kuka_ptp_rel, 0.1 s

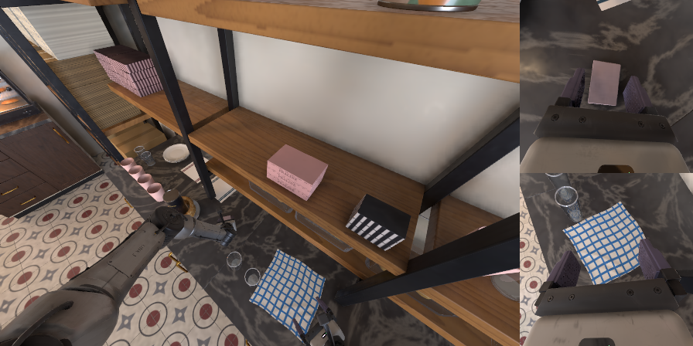R joints -22 1 -5 117 43 -62 108, 333 -95 200, 46 66 -59, 88 -45 17, 94. L joints 49 33 -117 58 8 -53 -42, 523 411 46, 55 51 -66, 68 -74 0, 63. Torso joints 707. Base. Head 29 49. Camera 229 37 954, 58 32 -75, 48 -88 0

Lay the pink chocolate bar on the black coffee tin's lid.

L: PTP_REL {A1 -0.77, A2 -1.14, A3 0.18, A4 -2.79, A5 0.04, A6 1.50, A7 0.03}
